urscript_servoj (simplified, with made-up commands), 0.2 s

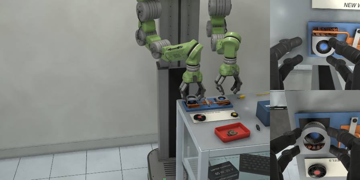R joints -24 -14 82 45 120 148 50, 468 -24 52, 0 0 -100, -7 100 0, 39, tips 18 -28 146, 18 26 146, -18 32 146, -18 -34 146. L joints -6 -25 93 48 114 155 -146, 468 155 77, 0 0 -100, 7 -100 0, 45, tips 19 30 146, 18 -30 146, -18 -31 146, -18 30 146. Torso joints 830. Base. Camera 1938 -342 836, -90 2 -44, 5 100 -5
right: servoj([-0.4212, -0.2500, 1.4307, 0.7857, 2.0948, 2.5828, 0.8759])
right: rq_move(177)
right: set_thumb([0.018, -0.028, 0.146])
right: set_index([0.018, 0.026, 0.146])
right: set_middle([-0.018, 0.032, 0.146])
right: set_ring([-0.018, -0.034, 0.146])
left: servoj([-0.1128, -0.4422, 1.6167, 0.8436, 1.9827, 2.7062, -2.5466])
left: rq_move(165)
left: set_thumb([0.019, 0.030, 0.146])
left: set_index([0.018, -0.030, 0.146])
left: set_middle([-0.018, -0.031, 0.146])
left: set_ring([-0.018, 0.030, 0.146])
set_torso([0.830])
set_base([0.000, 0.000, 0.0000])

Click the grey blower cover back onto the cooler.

right: servoj([-0.4250, -0.2600, 1.4217, 0.8087, 2.1002, 2.5690, 0.8887])
right: rq_move(207)
right: set_thumb([0.017, -0.005, 0.139])
right: set_index([0.021, -0.007, 0.132])
right: set_middle([-0.015, -0.006, 0.131])
right: set_ring([-0.015, 0.003, 0.132])
set_base([0.000, 0.000, -0.0002])
